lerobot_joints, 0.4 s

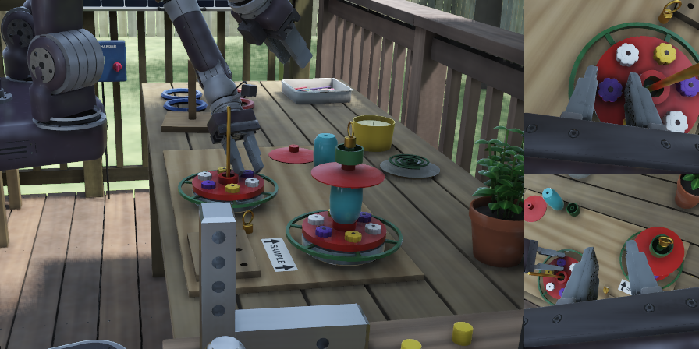R joints 57 -5 27 97 -129 -58 -100, 389 -426 347, 67 19 -72, 27 -96 0, 34. L joints -36 41 25 87 100 33 39, 410 -212 78, 6 -69 -72, -100 -8 0, 34. Torso joints 643. Camera -167 -1448 557, 42 84 -34, 90 -43 2
{"right_j1.pos": 57.1, "right_j2.pos": -5.4, "right_j3.pos": 27.2, "right_j4.pos": 96.8, "right_j5.pos": -128.9, "right_j6.pos": -58.4, "right_j7.pos": -99.8, "right_grip.pos": 37, "left_j1.pos": -36.0, "left_j2.pos": 41.3, "left_j3.pos": 25.5, "left_j4.pos": 86.8, "left_j5.pos": 99.6, "left_j6.pos": 32.5, "left_j7.pos": 38.6, "left_grip.pos": 37, "t1.pos": 642.9}

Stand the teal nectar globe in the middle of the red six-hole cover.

{"right_j1.pos": 57.1, "right_j2.pos": -5.4, "right_j3.pos": 27.2, "right_j4.pos": 96.8, "right_j5.pos": -128.9, "right_j6.pos": -58.4, "right_j7.pos": -99.8, "right_grip.pos": 37, "left_j1.pos": -34.7, "left_j2.pos": 38.4, "left_j3.pos": 21.9, "left_j4.pos": 89.3, "left_j5.pos": 94.5, "left_j6.pos": 31.3, "left_j7.pos": 46.1, "left_grip.pos": 77, "t1.pos": 642.9}
